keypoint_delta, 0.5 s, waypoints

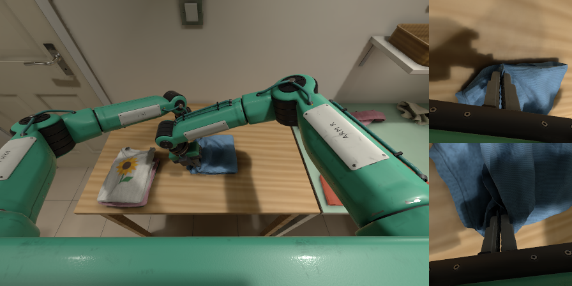R -69 620 356, 37 93 1, 93 -37 0, 4. L -70 618 505, 37 93 -2, 93 -37 0, 4. Base. Head 0 53. Camera 659, 0 80 60, 100 0 0

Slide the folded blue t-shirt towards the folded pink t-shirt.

R494503501465510499512496499 L494503500510499500467511500 B500500500 E499500
